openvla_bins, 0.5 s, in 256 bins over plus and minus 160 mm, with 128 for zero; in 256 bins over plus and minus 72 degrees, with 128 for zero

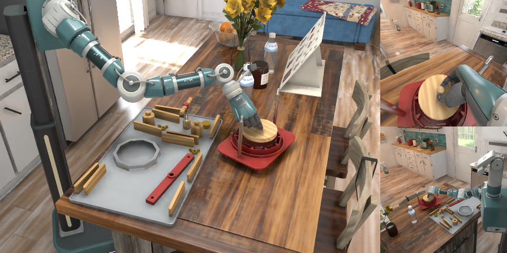R 247 -6 1405, 51 65 56, 19 55 -81, 8, tips 15 29 124, 16 60 126, 7 45 63, -10 43 56, -22 42 51. Base. Camera 904, -2 -83 -56

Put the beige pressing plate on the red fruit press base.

129 130 130 128 128 128 0 128 128 128 128 128 128 128 128 128 128 128 128 128 128 128 128 128 128
